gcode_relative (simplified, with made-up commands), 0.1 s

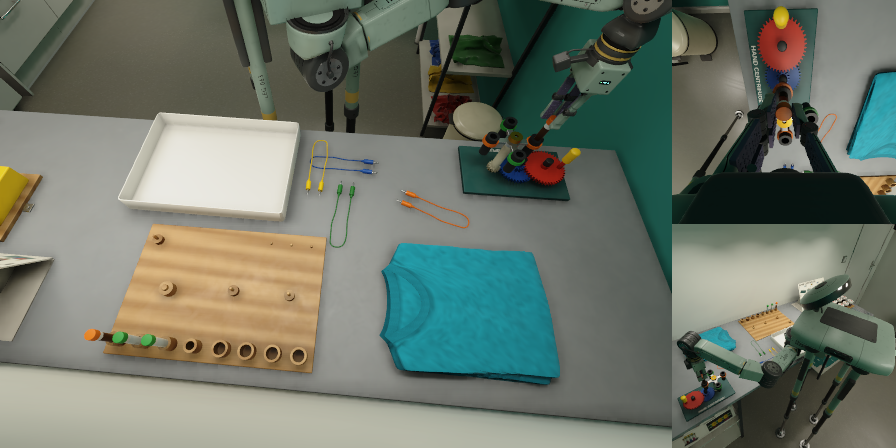R 551 444 215, 1 -1 -100, 90 -43 2, 19. Base. Camera 875 -183 720, -42 14 -90, 33 95 0

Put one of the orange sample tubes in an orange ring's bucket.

G91 G1 X0.0 Y-0.1 Z-2.5 A0.0 B0.0 C0.0 S15.5
